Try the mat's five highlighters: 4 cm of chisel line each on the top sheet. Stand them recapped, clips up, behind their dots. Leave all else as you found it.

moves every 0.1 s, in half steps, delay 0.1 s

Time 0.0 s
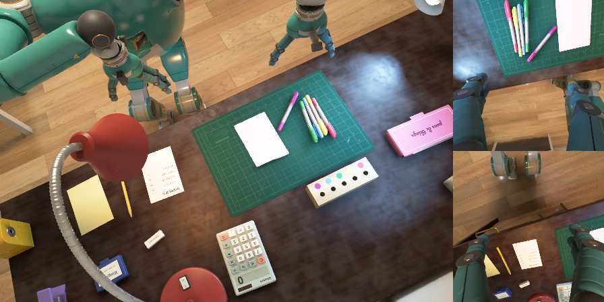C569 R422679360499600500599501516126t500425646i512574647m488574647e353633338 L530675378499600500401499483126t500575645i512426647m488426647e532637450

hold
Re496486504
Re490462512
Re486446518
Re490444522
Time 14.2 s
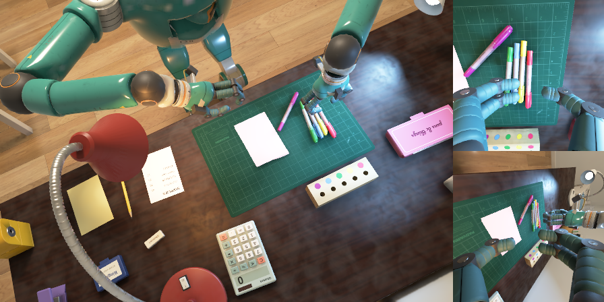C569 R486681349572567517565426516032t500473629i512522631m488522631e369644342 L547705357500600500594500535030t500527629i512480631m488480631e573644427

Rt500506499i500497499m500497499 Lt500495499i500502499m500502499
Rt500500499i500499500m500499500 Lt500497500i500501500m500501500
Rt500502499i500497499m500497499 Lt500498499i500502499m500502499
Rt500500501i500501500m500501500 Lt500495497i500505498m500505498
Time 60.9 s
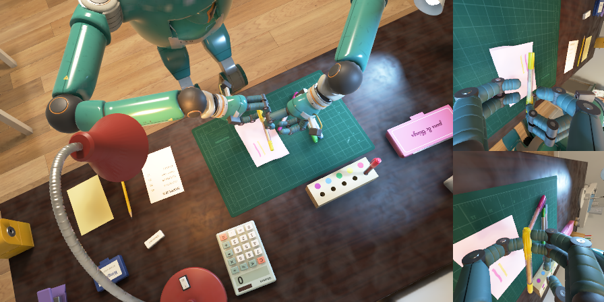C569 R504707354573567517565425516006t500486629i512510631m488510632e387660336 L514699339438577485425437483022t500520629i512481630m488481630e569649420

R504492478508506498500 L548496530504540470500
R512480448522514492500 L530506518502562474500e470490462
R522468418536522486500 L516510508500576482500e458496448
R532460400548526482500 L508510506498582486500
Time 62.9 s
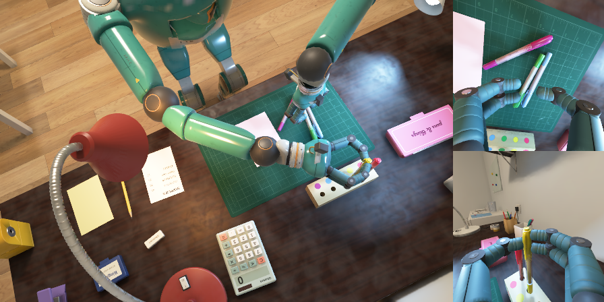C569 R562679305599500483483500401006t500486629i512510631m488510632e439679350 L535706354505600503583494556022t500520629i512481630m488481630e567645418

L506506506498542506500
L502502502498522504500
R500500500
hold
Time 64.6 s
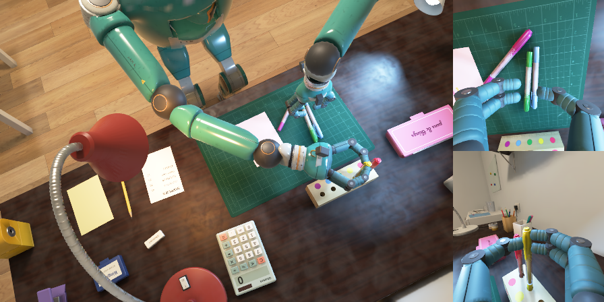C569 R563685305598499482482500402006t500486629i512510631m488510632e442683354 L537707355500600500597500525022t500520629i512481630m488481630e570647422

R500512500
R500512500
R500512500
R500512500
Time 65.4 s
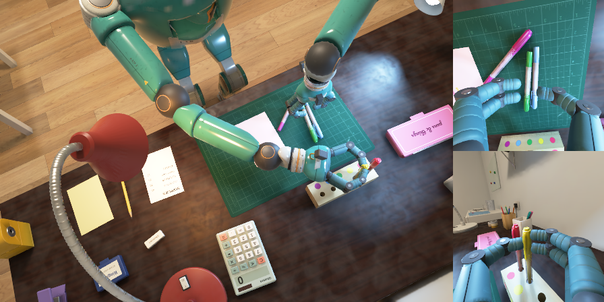C569 R563690305598499482482500402006t500486629i512510631m488510632e443686356 L537707355500600500597500525022t500520629i512481630m488481630e570647422

hold
Ri500493496
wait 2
Rt500504498i500496498m500496498 L508510498498498506500
Rt500500501i500499500m500499500 L516520496496496514500
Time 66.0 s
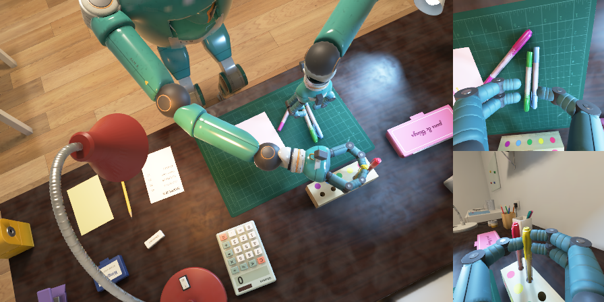C569 R563690305598499482482500402006t500487629i512510631m488510632e444686356 L537707355500600500597500525022t500520629i512481630m488481630e570647422

Rt500499500i500501500m500501500 L524530496494494522500
Rt500498500i500503500m500503500 L526534494494494526500
Rt500497499i500504499m500504499 L520532496494494520500
R496502500t500492499i500510499m500510499 L512524498496496512500e508512512
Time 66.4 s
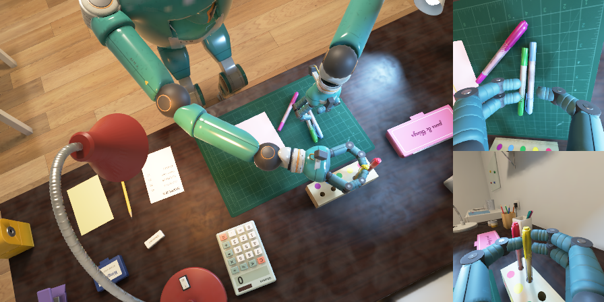C569 R563690305598499482482500402010t500484630i512512632m488512632e444686356 L541713354485599496595515529022t500520629i512481630m488481630e574652427

R484498502t500490500i500512499m500512499e476516490 L506516500e502502506
R472498504t500493500m500509499e456522480 L504510500500500500500
R466498504i500505500e446518474 L504506500502500494500
R466500508e446514474 L506504502502500488500
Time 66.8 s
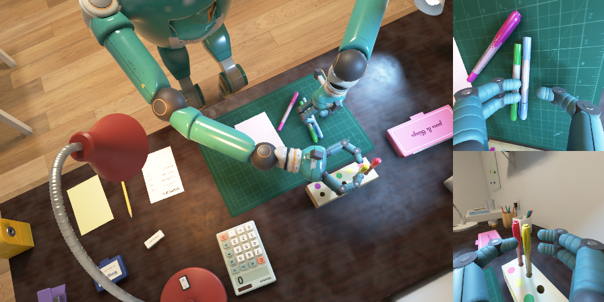C569 R560690305598499482482500402030t500475629i512522631m488523631e439689354 L543717354480598494593521530022t500520629i512481630m488481630e575654429

R476500506 L512502504502500488500
R488502504 L520502506504500488500
R496500502 L524502508504500490500
L524502508504500492500
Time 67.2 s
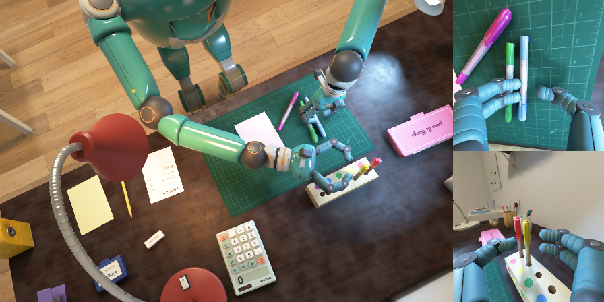C569 R555691306598499482482500402033t500474629i512524631m488524630e431691350 L546718355488599496595512530022t500520629i512481630m488481630e575653428

L526500508504500492500
L526500508502500492500
L524500508502500492500
L524500508502500492500
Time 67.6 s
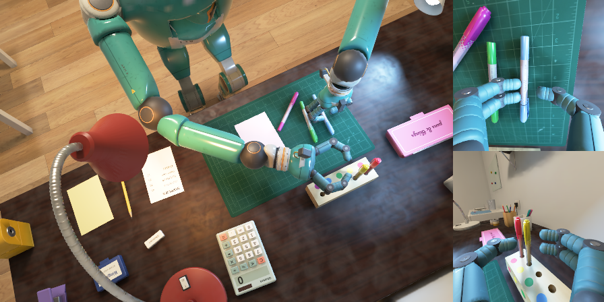C569 R555691306598499482482500402033t500474629i512524631m488524630e430691350 L551718357494600498595506530022t500520629i512481630m488481630e575652429

L518494504502500492500
L510488502
L494478500
L480474498500502498500
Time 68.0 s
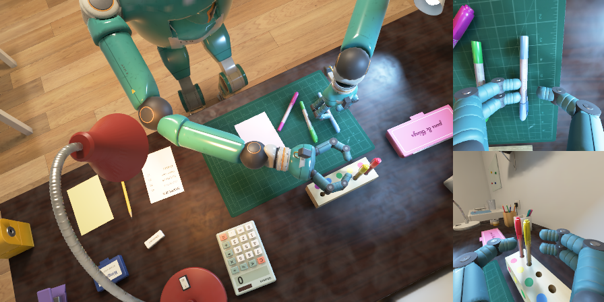C569 R555691306598499482482500402033t500474629i512524631m488524630e430691350 L555717358499600500595501530022t500520629i512481630m488481630e575651430

L460474494500504498500
L446476492500506500500e486484476
L438478492500506500500
L440480492500506500500
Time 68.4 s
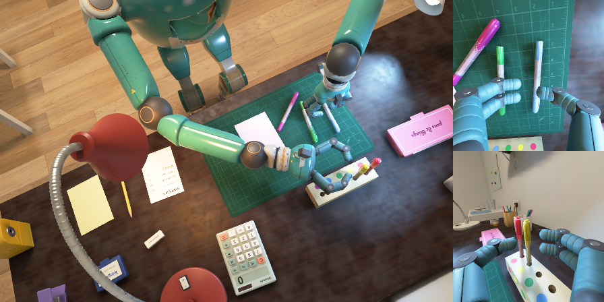C569 R555690306598499482482500402033t500474629i512524631m488524630e430691350 L547711357500600500596500528022t500520629i512481630m488481630e573649427

L452484494
L468488494
L484494498500502500500
hold
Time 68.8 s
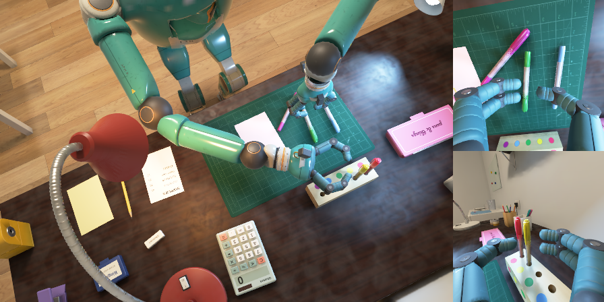C569 R555691306598499482482500402033t500474629i512524631m488524630e430691350 L537708355500600500597500525022t500520629i512481630m488481630e570647422

hold
hold
hold
L502512500
L504524500
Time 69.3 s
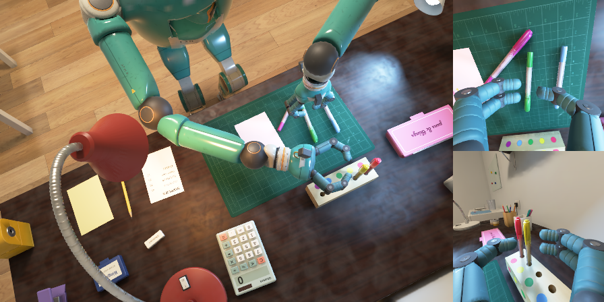C569 R555690306598499482482500402033t500474629i512524631m488524630e430691350 L536708355500600500597500524022t500520629i512481630m488481630e570647422

L504536502
L504540500
L502534500
L500524500
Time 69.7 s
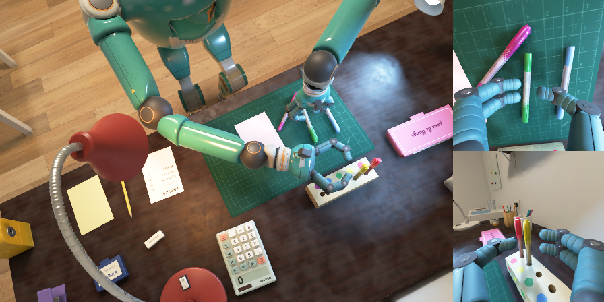C569 R555691306598499482482500402033t500474629i512524631m488524630e430691350 L537716355500600500597500524022t500520629i512481630m488481630e571651422

L500518500
L500512500
L500506500e500498500
Le498494498
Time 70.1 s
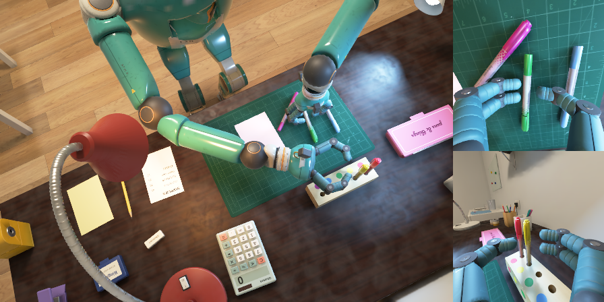C569 R555691306598499482482500402033t500474629i512524631m488524630e430691350 L537719355500600500597500524022t500520629i512481630m488481630e571653422

hold
hold
hold
hold
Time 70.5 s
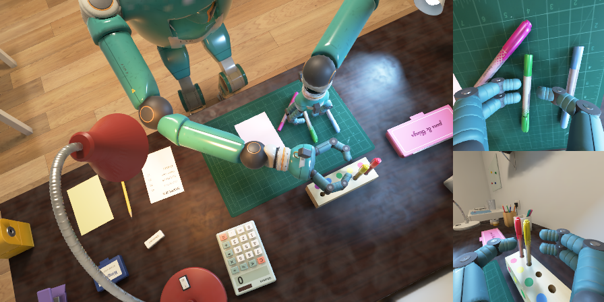C569 R555691306598499482482500402033t500474629i512524631m488524630e431691350 L537719355500600500597500524022t500520629i512481630m488481630e571652421

R488500508490496504500 Lt500495500i500504500m500504500
R474502520480488508500 Lm500505500
R454508532466480512500 L500500500t500495500i500505500
R440510546454474516500 Lt500497500i500505500m500505500
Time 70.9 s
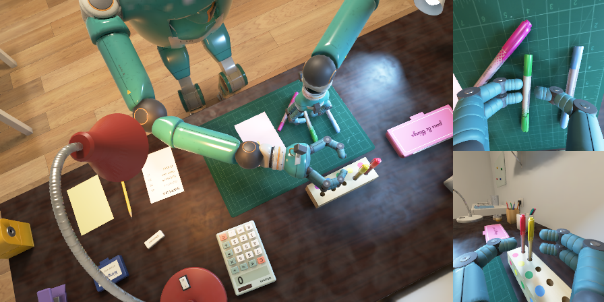C569 R551691310599501488488489401033t500474629i512524631m488524630e427690348 L537719355500600500597500524014t500516629i512484630m488485630e571652422

R434510550448470518500 Lt500498500i500504500m500505500
R432510554446468520500 Lt500497500i500505500m500505500
R430510554446468520500e426468472 Lt500501500i500505500m500505500
R430510556446468520500 Lt500501500i500499500m500501500
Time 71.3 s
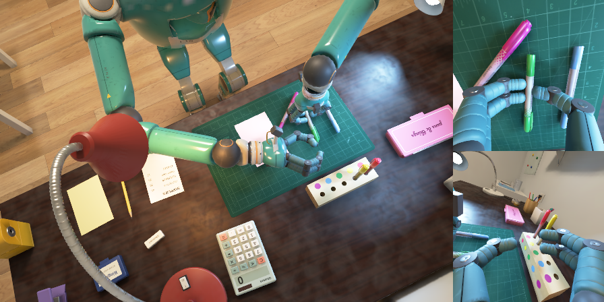C569 R536694321599514507513452413033t500474629i512524631m488524630e410689342 L537719355500600500597500524008t500514630i512489631m488489631e571652422

R432508556446468520500 L500496500t500494496i500504497m500505497
R434506556446468520500 L502492500t500486491i500508494m500509494
R432508556446468520500 L500484500t500483488i500513492m500513492
R432508556446468520500e450444492 L500474500502498500500t500485490
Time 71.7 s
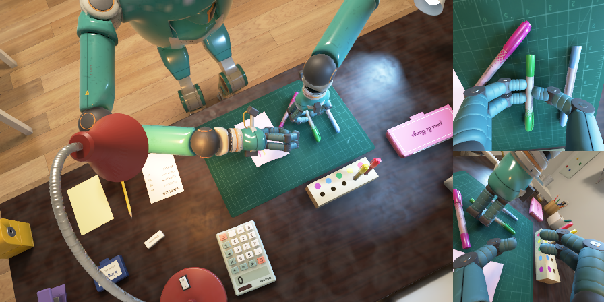C569 R521696333592534519539426445033t500474629i512524631m488524630e396680338 L538718355500600500597500524005t500512628i512490629m488491630e571652422

R432510556446468522500 L498466500502488500500t500485490i500513493m500514492
R434508556446468522500 L496464498500474498500t500484490
R436510556450470520500 L496474496502452494500
R440508550454472518500 L492482494504434492500i500513493e486482480
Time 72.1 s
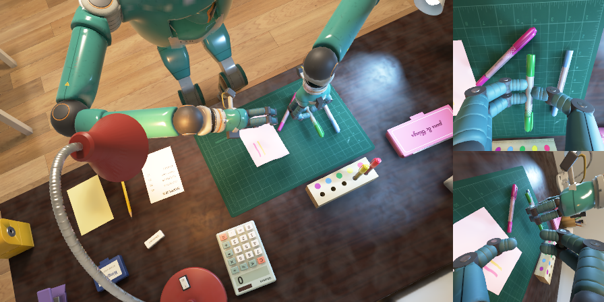C569 R506699346581555521558420488033t500474629i512524631m488524630e385667337 L537711355501600500592499538004t500512628i512491629m488491630e570649421

R456506538464480514500 L492488494506424492500e484484478
R474504524478488508500 L490490494506422492500e482492476
R488502512490492504500 L492492494508420494500e482494476
Re502496500 L492494494508420496500e482492478
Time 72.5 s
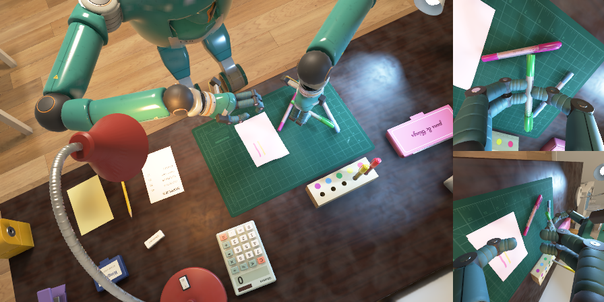C569 R497701353573566517565425515033t500474629i512524631m488524630e380660337 L535708354505600507557491582004t500512629i512491630m488491630e567646417

L492494494508420496500e484496482
R500500500 L492494494510420498500e484500484
L494492494510420500500e486498486
L494494494508420500500e492500490
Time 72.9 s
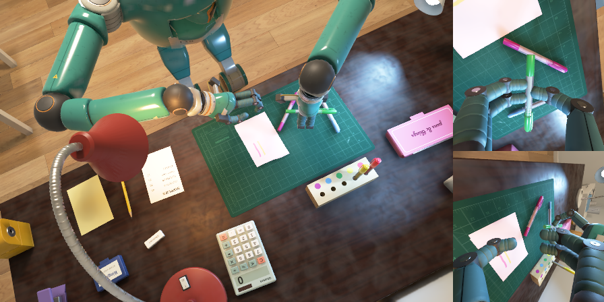C569 R497701353572567517565426516033t500474629i512524631m488524630e380660337 L533707353499599516500484599004t500512629i512491630m488491630e563645412

L494496496508418502500
L492498496508420504500
L494498496508420504500e506498506
L494498496508420506500
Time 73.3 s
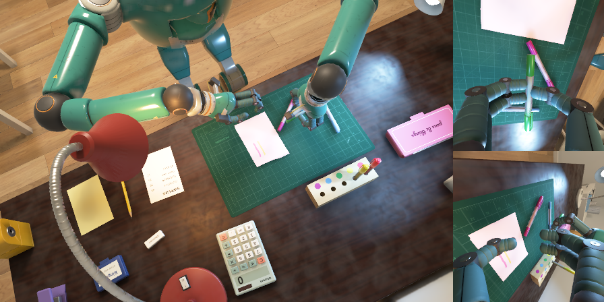C569 R497701353572567517565425516033t500474629i512524631m488524630e380660337 L531706352486597518444477580004t500512629i512491630m488491630e562646412

L494500496506418508500
L494502498504420508500
Re502500500 L494500498504420508500e524494534
L492500496502420510500
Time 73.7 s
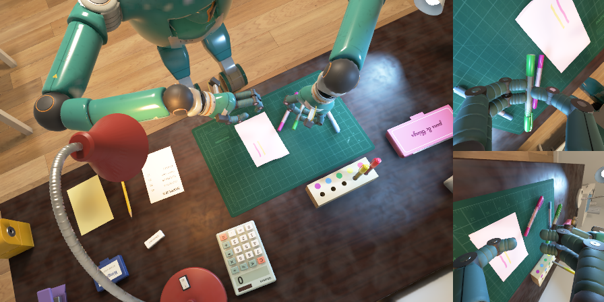C569 R497701353572567517565426516033t500474629i512524631m488524630e380659337 L530705351472595510410470532004t500512629i512491630m488491630e566646416

L484500492500426514500
L474502488500438518500
L454502474498458526500
R502502500 L434502462494478532500e496520488
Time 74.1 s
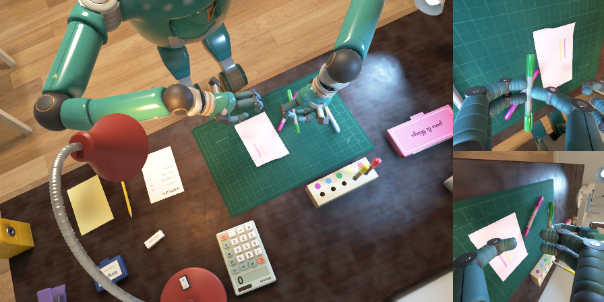C569 R497701353572567517565425516033t500474629i512524631m488524630e380659337 L525706348460591493410459485004t500512629i512491630m488491630e571646423

R508508502 L424502456492492536500
R514514504 L426500456492498536500
R524520504 L446500468494500528500
R530528506 L468502482496500516500
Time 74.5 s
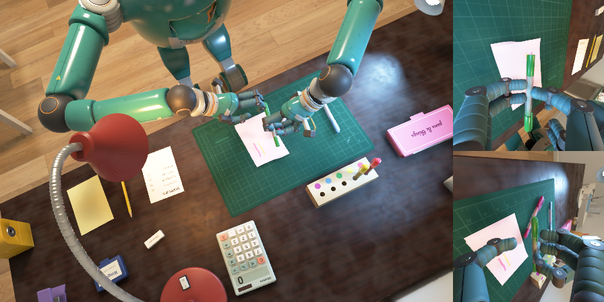C569 R499703353572567517565426516033t500474629i512524631m488524630e382661337 L509706339438577486425437482004t500512629i512491630m488491630e569653418

R526524508 L486500492
R516516506
R508508502
hold
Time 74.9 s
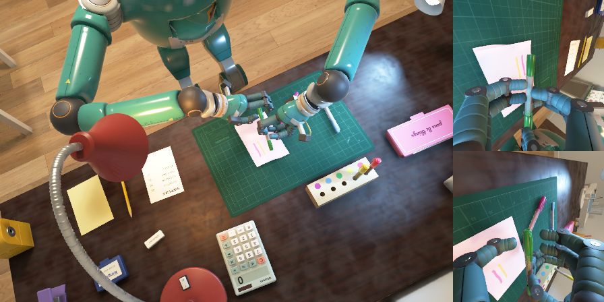C569 R504707355572567517565425516033t500474629i512524631m488524630e387664336 L506706337435575485427433483004t500512629i512491630m488491630e567656416

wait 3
Rt500506500i500495500m500495500
R498498498
R498496498502500502500i500495500m500495500
R498496498t500503500i500495500m500495500
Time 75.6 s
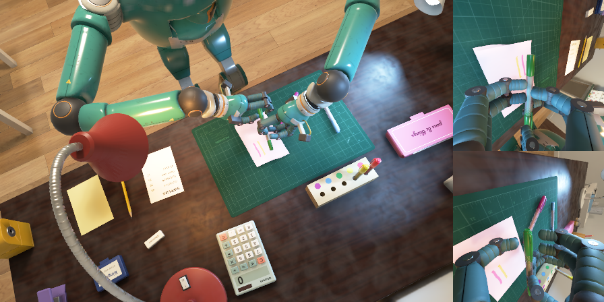C569 R504707354573567517565425516025t500479629i512521631m488521630e387664336 L506706337435575485427433483004t500512629i512491630m488491630e567656416

R500498498502500500500i500495500m500495500
R500498498t500502500i500495500m500495500
Rt500503500i500495500m500495500
Rt500504500i500495500m500495500
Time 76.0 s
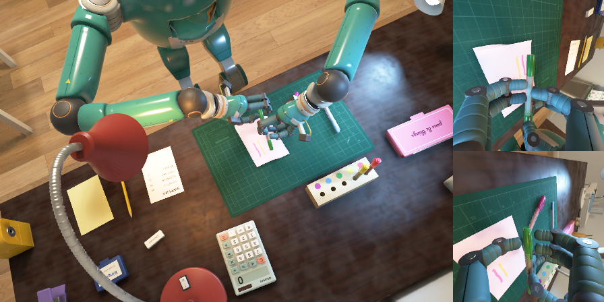C569 R504707354572567518565426514017t500481629i512515631m488515630e387664336 L506706337435575485427433483004t500512629i512491630m488491630e568656416

Rt500504500i500495500m500495500
Rt500504500i500495500m500495500
Rt500500499i500499500m500499500
Rt500506495i500495496m500495496
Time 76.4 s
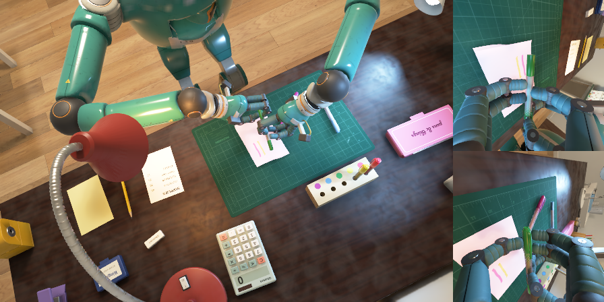C569 R504706354572567518565426514009t500485630i512511631m488511631e387664336 L506706337435575485427433483004t500512629i512491630m488491630e568656416

Rt500513491i500490493m500490493
Rt500517489i500486491m500487491 L500500498
Ri500487492 L502500492
Ri500486492m500486492 L502500486
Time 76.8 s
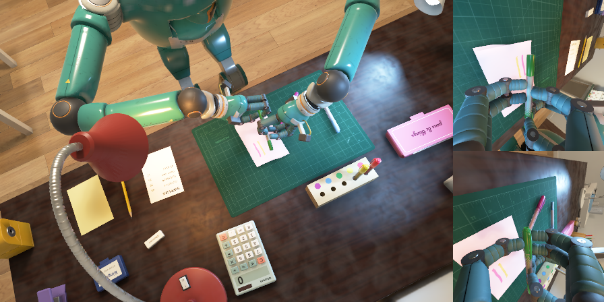C569 R504707354572567518565426514006t500487628i512510630m488510630e387664336 L506706337435575485427433483004t500512629i512491630m488491630e567656416

Rt500515491 L506500474
L510500464
R500502500i500486492 L508502460498500500500
L506500460494502500500
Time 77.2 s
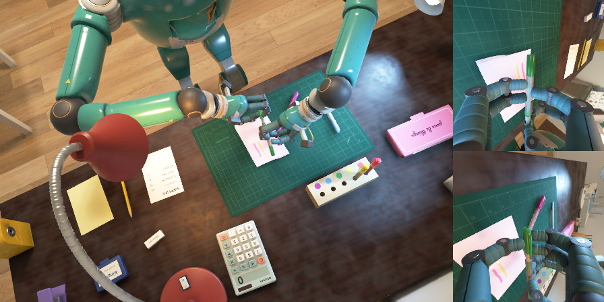C569 R504707354572567518565426514006t500487628i512509630m488510630e387664336 L507706333435575485427433483004t500512629i512491630m488491630e565657413

R500508500 L502500468482504500500
R500516502 L496502476470506498500e508504510
R502520502498500500500 L492502484460510498500
R502522500 L488500490454512498500
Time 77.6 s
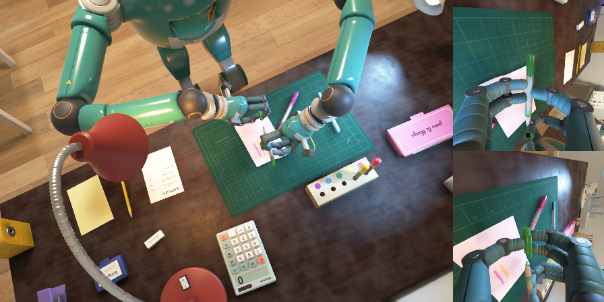C569 R504708354572567518565426514006t500487628i512509630m488509630e387665336 L508706325435573479427432491004t500512629i512491630m488491630e563659410

R502522500 L488504496450512496500
R502520502e502504500 L488502498450512496500
R502516502498500500500 L488504500454512498500
R500512500 L488506502460510498500
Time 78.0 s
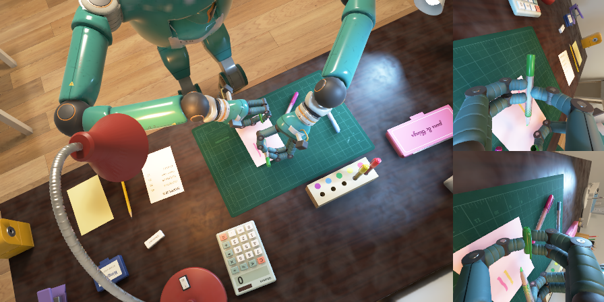C569 R504713354572567518565426515006t500487628i512509630m488509630e388667336 L505706323434563459425438524004t500512629i512491630m488491630e568663417

R500506500 L494508502472508500500
R500504500t500516490i500485491m500485492 L496510502484504500500t500485490i500514491
L498510500
L498508500
